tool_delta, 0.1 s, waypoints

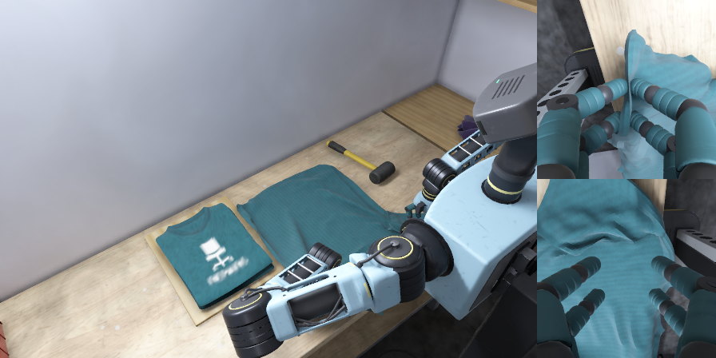R 437 1029 811, 1 100 1, 56 0 -83, 46, tips 19 -31 131, 19 31 131, -19 31 131, -19 -31 131. L 91 1048 551, 0 100 0, -37 0 93, 0, tips 18 10 129, 19 -6 128, -19 -7 128, -19 8 129. Base. Camera 2049, -3 71 71, 100 5 0

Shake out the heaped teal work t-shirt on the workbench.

R524499511500500475501t500500500i500501500m500500500r500499500 L500500500t500482490i500526484m500526483r500473483 B501500500
